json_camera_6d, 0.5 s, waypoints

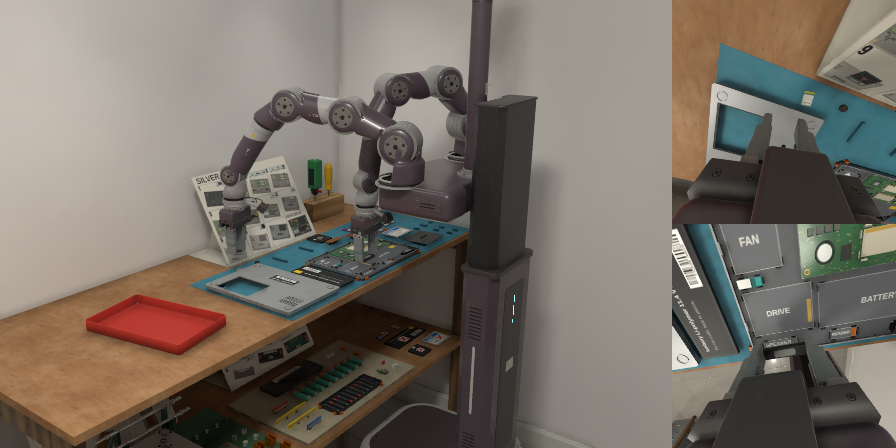R 90 90 2146, 1 95 31, 60 -25 76, 59. L -294 70 2117, -1 95 30, 48 -26 84, 34. Base. Camera 785, 0 -95 -30
{"right": {"position": [0.090, 0.090, 2.146], "rotation": [-0.798, -0.176, 0.576, 0.602, -0.250, 0.758], "gripper": 0.059}, "left": {"position": [-0.294, 0.070, 2.117], "rotation": [-0.879, -0.147, 0.453, 0.477, -0.260, 0.840], "gripper": 0.034}, "base": [0.000, 0.000, 0.000]}

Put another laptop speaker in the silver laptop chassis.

{"right": {"position": [0.093, 0.116, 2.141], "rotation": [-0.789, -0.176, 0.589, 0.615, -0.242, 0.751], "gripper": 0.053}, "left": {"position": [-0.294, 0.070, 2.117], "rotation": [-0.879, -0.148, 0.453, 0.477, -0.259, 0.840], "gripper": 0.034}, "base": [0.000, 0.000, 0.000]}
